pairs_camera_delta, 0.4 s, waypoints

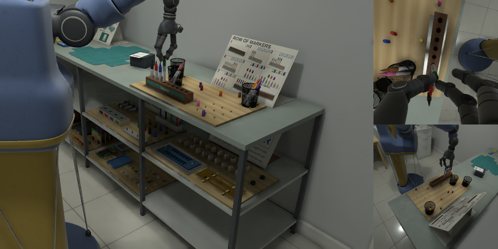R -104 -339 1771, -12 92 38, -66 21 -72, 15, tips 0 -11 175, 15 45 178, -15 9 177. Base. Camera 1462, 4 -90 -43

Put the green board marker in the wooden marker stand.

position x=-1 y=+14 z=+7 grip=-15 thumb thumb_x=+0 thumb_y=+3 thumb_z=-1 index index_x=+0 index_y=+0 index_z=+0 middle middle_x=+0 middle_y=-5 middle_z=-2 | base forward=+0 left=+0 turn_left=+0.0
